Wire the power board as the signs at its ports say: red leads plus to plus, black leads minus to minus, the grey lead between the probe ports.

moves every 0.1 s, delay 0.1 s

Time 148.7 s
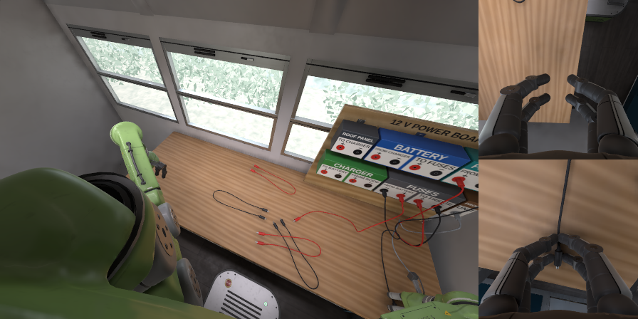C549 R645703248501600508599499490000t518495648i518506648m482513646r482485646e570646227 L409651352500600500462500408026t518521647i518479647m482479647r482521647e446613288

R499508500498500501500t500526483i500462474m500466481r500534482
Rt500538469i500448451m500451461r500549462
R498507499t500541465i500446444m500450455r500551456
Ri500447445
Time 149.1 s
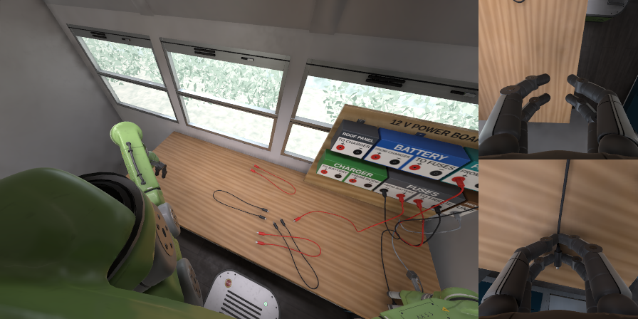C549 R646703249501600506599499490000t518497646i518505647m482510645r482488645e570646228 L409651352500600500462500408026t518521647i518479647m482479647r482521647e445613288

Rm500451456
R498505499
R498499499t500539467
R498490500
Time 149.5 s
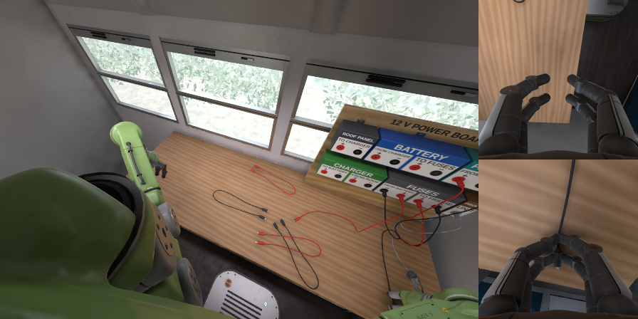C549 R645703249501600506599500490000t518497646i518506647m482510645r482488644e570646227 L409651352500600500462500408026t518521647i518479647m482479647r482521647e445613288

R499475501500496500500
R500460502500490500500
R500448502500480499500
R500442503499471499500
